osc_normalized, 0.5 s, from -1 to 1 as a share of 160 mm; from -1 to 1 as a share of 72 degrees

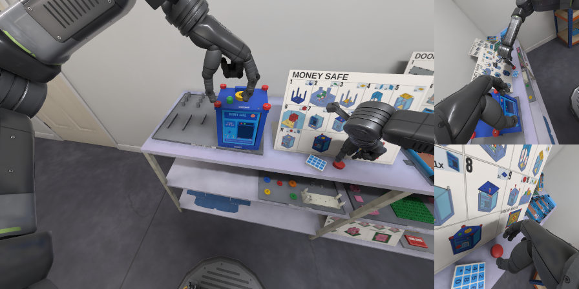R 556 -351 51, 0 0 -100, 49 -87 0, 47, tips 15 16 124, 24 78 126, 6 78 125, -10 40 66, -21 39 59. L 453 54 308, 1 -2 -100, -28 96 -3, 56, tips 15 -11 124, 24 -82 125, 6 -82 125, -10 -40 66, -21 -39 59. Base. Head 12 38. Camera 156 17 469, 67 16 -73, 20 -98 -3

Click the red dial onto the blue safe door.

[-0.006, 0.001, -0.174, 0.002, -0.006, 0.000, 0.02, 0.000, 0.000, 0.000, 0.000, 0.000, 0.000, 0.000, 0.000, 0.000, 0.000, 0.000, 0.000, 0.000, 0.000, 0.000, 0.000, 0.000, 0.000, 0.000, 0.000, 0.000, -0.17, 0.000, 0.000, 0.000, 0.000, 0.000, 0.000, 0.000, 0.000, 0.000, 0.000, 0.000, 0.000, 0.000, 0.000, 0.000, 0.000, 0.000, 0.000, 0.000, 0.000]
